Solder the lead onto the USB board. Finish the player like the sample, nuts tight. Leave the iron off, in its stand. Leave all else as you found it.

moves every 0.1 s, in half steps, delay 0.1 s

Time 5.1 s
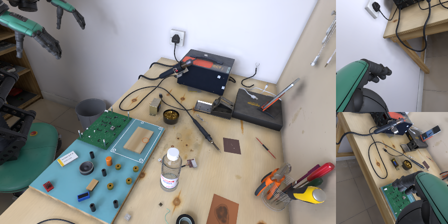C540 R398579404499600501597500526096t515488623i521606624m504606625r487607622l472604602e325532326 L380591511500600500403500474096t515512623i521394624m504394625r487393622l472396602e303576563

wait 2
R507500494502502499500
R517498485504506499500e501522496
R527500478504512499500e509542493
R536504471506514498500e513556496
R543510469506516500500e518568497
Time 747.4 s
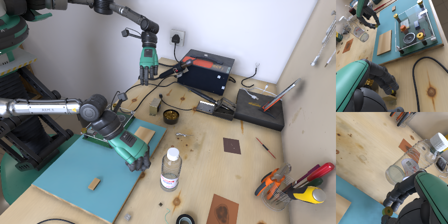C540 R486628337500600500594500465011t515532624i523558626m506558625r490542559l478540554e377582344 L483617434500600501497499600028t515475625i524432625m506431626r490460566l479461560e426560515

R483460594500488500500t501507498i500495498l500500499
R479484605501486502500r499501499l500501499
R479500612501486502500i499495498
R479502612501486502500m500498499r500500499
R480502614500486500500r500500499l501500499
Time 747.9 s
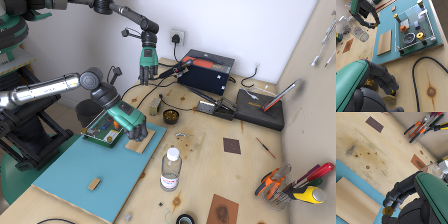C540 R481621362500600500597500475010t515533624i524558625m506558625r490542558l478541553e376587347 L483617434500600501497499600028t515475625i524432625m506431626r490460566l479461560e426559515

R479500612500484500500
R479500612500484500500
R478502608501486502500
R481506590501490502500
R487510566500492500500
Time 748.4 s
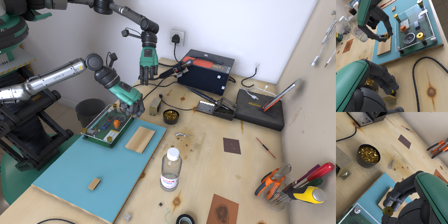C540 R475621390500600500599500487010t515533624i524558625m507558624r490542558l479541552e376591356 L483617434500600501498499600028t515475625i524432625m506431626r490460566l479461560e426559515

R493510535
hold
hold
hold
hold
hold
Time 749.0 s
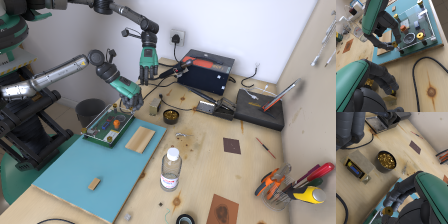C540 R474623396500600500599500490010t515533624i524558625m507558624r490542558l479541552e376592358 L483617434500600501497499600028t515475625i524432625m506431626r490460566l479461560e426559515

R499500498
R501502498
R501504498
R500506500
R498506501
R498506501
R500508500
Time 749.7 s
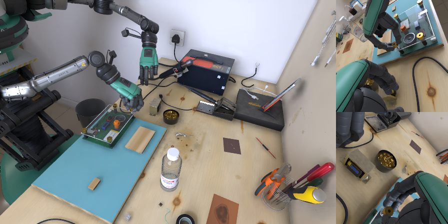C540 R474624396500600500599500490010t515533624i524558625m507558624r490542558l479541552e376592358 L483617434500600501497499600028t515475625i524432625m506431626r490460566l479461560e426559515

R500510500
R500512500
R500498500
hold
R500492500
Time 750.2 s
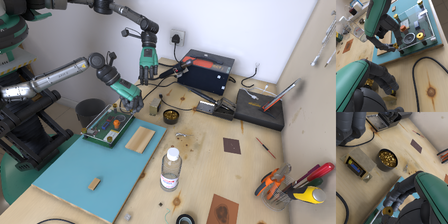C540 R474624396500600500599500490010t515533624i524557625m507558624r490542558l479541552e376592358 L483617434500600501497499600028t515475625i524432625m506431626r490460566l479461560e426559515

hold
hold
hold
Rm500499500
R498498501
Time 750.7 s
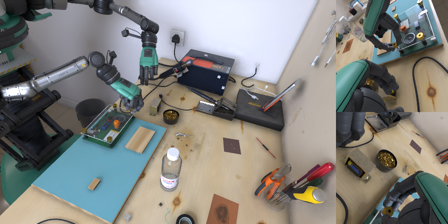C540 R474624396500600500599500490010t515533624i524557625m507558624r490542558l479541552e376593358 L483617434500600501497499600028t515475625i524432625m506431626r490460566l479461560e426559515

R499498502
hold
Rt500505499
R500502500t500504499i500497499r500500501l500500501
R500504500
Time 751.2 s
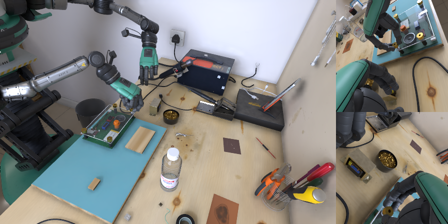C540 R474624396500600500599500490011t515532624i524557625m507559625r490542558l479541552e376593358 L483617434500600501497499600028t515475625i524432625m506431626r490460566l479461560e426559515

R498506501
R498504501r500499501l500499501
R500504500
R500504500
R498504501
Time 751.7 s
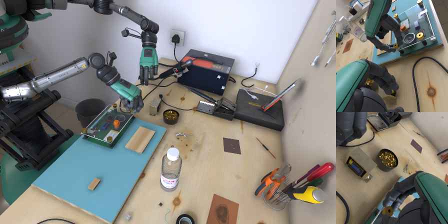C540 R474625396500600500599500490011t515532624i524557625m507559625r490541559l478540554e376593358 L483617434500600501497499600028t515475625i524432625m506431626r490460566l479461560e426559515

R498502501t500505499i499496499
hold
Rt501505499
Rr500501499
Rt501506498m500498499l501501499
Rt500503499i499498499m500499500
Rt500499500i500499500m500500501r500499501l500500501
Ri500501500m500501500r500499501l500499501
Rt500498500i500502500m500502500
Rt500498500i500503500m500502499
R500500500t500497500i500503500m500503500
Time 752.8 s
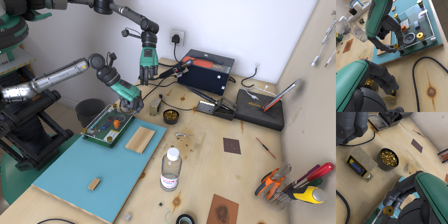C540 R474626396500600500599500490015t515531624i524560625m507561625r490541559l478540554e375593358 L483617434500600501497499600028t515475625i524432625m506431626r490460566l479461560e426559515

Rt500494500i500509500m500508500r500500502l500500502
Rm500507500r500499504l500499504
Ri499505500m500504500r500499505
Rr500499503l501499502
R498486499500498500500t501496500i500504500m500504500r500500502l501500502
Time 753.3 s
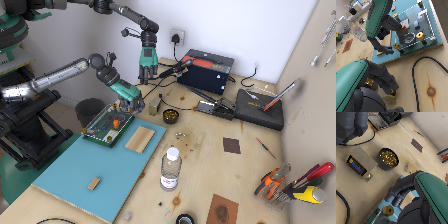C540 R474626396500600500599500490028t514525624i524568625m507568625r490540564l478539558e376593358 L483617434500600501497499600028t515475625i524432625m506431626r490460566l479461560e426559515

R495466495t501491500i500510500m500510500r500500502
R484462481500490500500t500490500i500511500m500510500 L497500490500494500500t500499500i500501500m500501500
R466476462500476500500i500507500 L493500475500480500500
R453492444501464502500 L489500461500470500500
R447498438501460502500 L487500454500464500500
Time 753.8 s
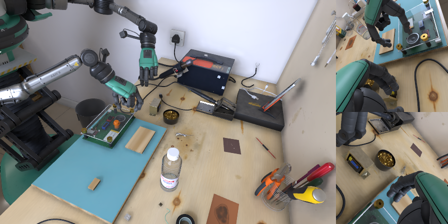C540 R470620391500600500600500501049t515515624i524579626m507579625r490540566l479539559e374593353 L482617431500600501489499599027t515474625i523433625m506432625r490460566l479461560e426559515

R445500436500460500500 L485502454500462500500
R446502438500460500500 L487502454500462500500
R448502440501460502500 L487502454498464501500
R450506441501460502500 L487502452498464501500
R459516451501470502500 L487504452500462500500
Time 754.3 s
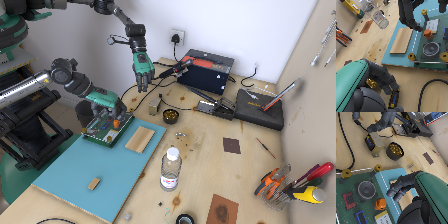C540 R455621374500600499592500539049t515515624i524579626m507579625r490540566l479539559e358596334 L479618418499600501455499589026t515474625i523433625m506432625r490460566l479461560e428559512

R475530470501482502500 L487502452500462500500
R488532487 L487502454500462500500e516498469
L488502456500462500500
L487502454500462500500
R500500500 L487502454500462500500
